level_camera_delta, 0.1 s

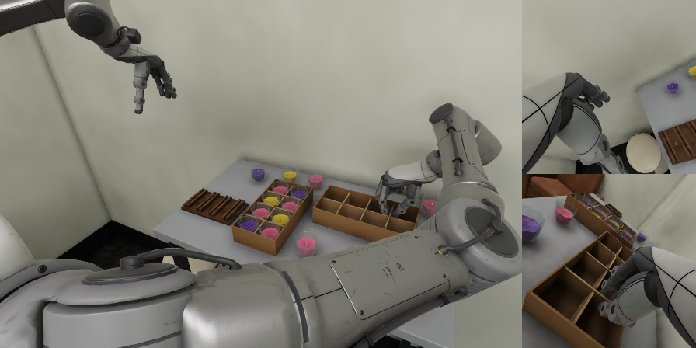R 294 499 609, -10 100 2, -90 -10 42, 2, tips 17 40 134, 26 59 135, 7 57 135, -11 47 60. L -275 225 751, 0 100 0, -33 0 -94, 104, tips 9 10 133, 25 -112 135, 6 -113 135, -11 -113 131. Base. Camera 1339, -3 52 85, 100 6 0

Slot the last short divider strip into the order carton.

R500495500500500500508t499495500i500505500m500506500r500500502 L500500500500500500500 B500500500
